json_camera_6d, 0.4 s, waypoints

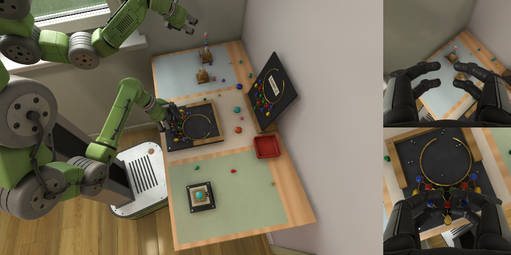R -71 -19 879, 54 44 72, -14 89 -44, 14, tips 18 -15 131, 18 15 131, -18 14 131, -18 -15 130. L -23 -408 829, 37 -8 93, 85 44 -30, 22, tips 18 19 130, 18 -19 131, -18 -19 131, -18 19 131. Base. Camera 804, -8 -45 -89
{"right": {"position": [-0.071, -0.019, 0.879], "rotation": [0.828, -0.133, -0.545, -0.144, 0.889, -0.435], "gripper": 0.014, "thumb": [0.018, -0.015, 0.131], "index": [0.018, 0.015, 0.131], "middle": [-0.018, 0.014, 0.131], "ring": [-0.018, -0.015, 0.130]}, "left": {"position": [-0.023, -0.408, 0.829], "rotation": [0.382, -0.895, -0.229, 0.847, 0.439, -0.301], "gripper": 0.022, "thumb": [0.018, 0.019, 0.130], "index": [0.018, -0.019, 0.131], "middle": [-0.018, -0.019, 0.131], "ring": [-0.018, 0.019, 0.131]}, "base": [0.000, 0.000, 0.000]}

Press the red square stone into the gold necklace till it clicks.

{"right": {"position": [-0.061, -0.018, 0.878], "rotation": [0.781, -0.166, -0.603, -0.144, 0.890, -0.432], "gripper": 0.000, "thumb": [0.018, -0.007, 0.131], "index": [0.018, 0.007, 0.131], "middle": [-0.018, 0.006, 0.131], "ring": [-0.018, -0.006, 0.130]}, "left": {"position": [-0.023, -0.408, 0.828], "rotation": [0.382, -0.895, -0.229, 0.847, 0.439, -0.301], "gripper": 0.022, "thumb": [0.018, 0.019, 0.130], "index": [0.018, -0.019, 0.131], "middle": [-0.018, -0.020, 0.131], "ring": [-0.018, 0.019, 0.131]}, "base": [0.000, 0.000, 0.000]}
